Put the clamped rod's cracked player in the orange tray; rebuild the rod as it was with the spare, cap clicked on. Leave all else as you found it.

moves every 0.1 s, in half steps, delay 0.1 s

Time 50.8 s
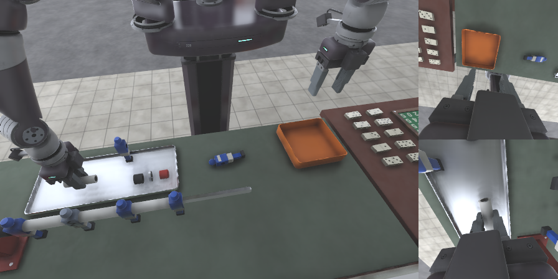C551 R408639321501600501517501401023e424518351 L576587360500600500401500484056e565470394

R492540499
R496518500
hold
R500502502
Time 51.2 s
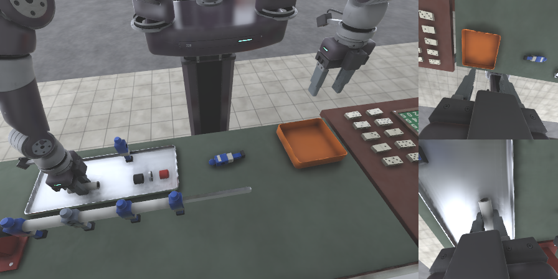C551 R406646321500600500517500401023e422527350 L576587360500600500401500484056e565470394

hold
hold
hold
hold
R502500500
hold
hold
hold
R500502502500500500515
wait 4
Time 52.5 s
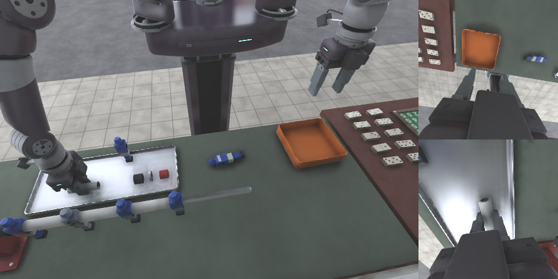C551 R406646321500600500517500401023e422527350 L577587360500600500401500484056e565470394

hold
hold
hold
R500492500
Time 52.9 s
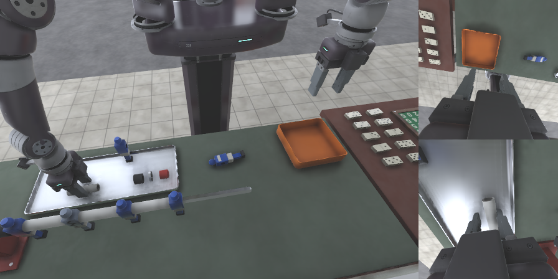C551 R406646321500600500517500401038e422527350 L576587360500600500401500484056e565470394

R500474502
R504448500
R510420501
R532412496500500500507
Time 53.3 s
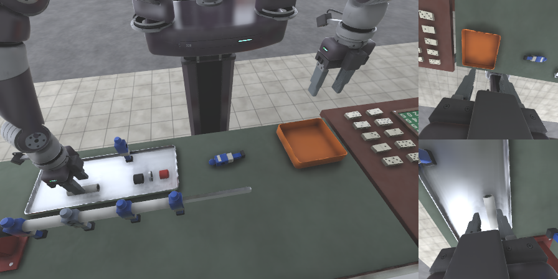C551 R407638321500600500517500401038e423522350 L576587360500600500401500484056e565470394

R565426490
R591444484
R603456483
R607460481
